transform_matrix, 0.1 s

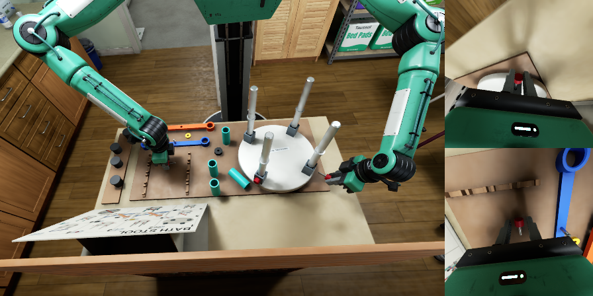R 478 -333 29, -2 -7 -100, -100 0 2, 35. L 630 258 62, -28 -32 -91, 76 -65 0, 18. Base. Camera 916 -107 766, -54 0 -84, 8 100 -5
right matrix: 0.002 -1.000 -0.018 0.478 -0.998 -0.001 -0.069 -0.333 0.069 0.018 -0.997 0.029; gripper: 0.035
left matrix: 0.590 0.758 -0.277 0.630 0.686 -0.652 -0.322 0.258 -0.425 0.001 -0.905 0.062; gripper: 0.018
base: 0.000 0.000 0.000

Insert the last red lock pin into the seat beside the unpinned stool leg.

right matrix: 0.007 -1.000 -0.004 0.480 -0.966 -0.008 0.260 -0.340 -0.260 0.002 -0.966 0.031
left matrix: 0.590 0.758 -0.277 0.630 0.686 -0.652 -0.322 0.258 -0.424 0.000 -0.905 0.062; gripper: 0.000
